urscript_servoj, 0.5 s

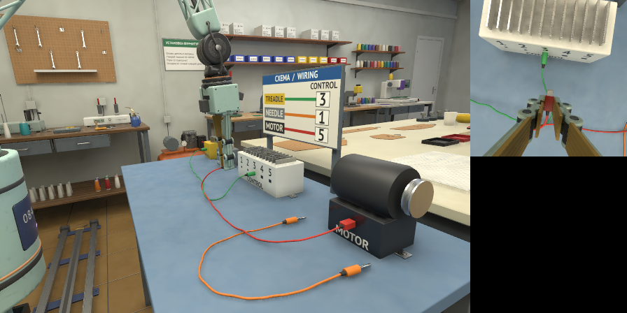R joints 4 37 123 3 15 -7, 682 -36 116, 8 1 -100, 1 -100 -1, 17. Torso joints 161. Camera 358 -787 334, 42 88 -24, 90 -44 -4
servoj([0.0622, 0.6466, 2.1511, 0.0486, 0.2688, -0.1150])
rq_move(231)
set_torso([0.161])

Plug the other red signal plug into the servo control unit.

servoj([0.1555, 0.7503, 2.0001, 0.0317, 0.3069, -0.1919])
rq_move(255)
